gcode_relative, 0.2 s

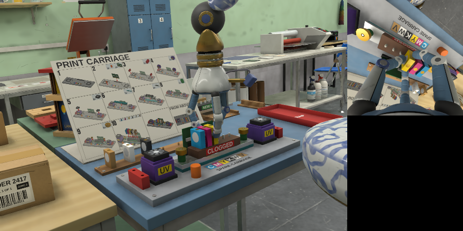R 395 191 72, 0 0 -100, 0 100 0, 26, tips 0 -6 146, 23 13 147, -26 15 146. Base. Camera -181 703 304, 80 -55 -24, -59 -81 -8

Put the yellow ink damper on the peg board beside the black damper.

G91 G1 X0.9 Y-0.2 Z1.0 A0.0 B0.0 C0.0 S6.6
M100 (thumb) 0.0 14.6 -9.4
M100 (index) -19.7 -11.9 -12.9
M100 (middle) 20.3 -10.9 -11.9
